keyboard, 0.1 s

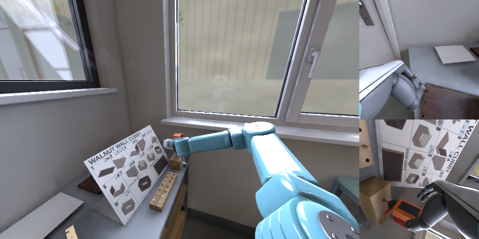R -29 368 642, 29 45 85, -95 0 32, 65, tips 15 7 124, 21 87 125, 4 87 125. L -440 407 -53, 39 74 55, 91 -38 -14, 0, tips 21 -44 80, 17 -48 125, 6 -43 74. Base. Head -51 18. Camera 1333, 0 31 95, 100 0 0

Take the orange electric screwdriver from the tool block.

R> d1 f1 w1 x11 thumb -1 -16 1 index 0 8 0 middle 0 4 1
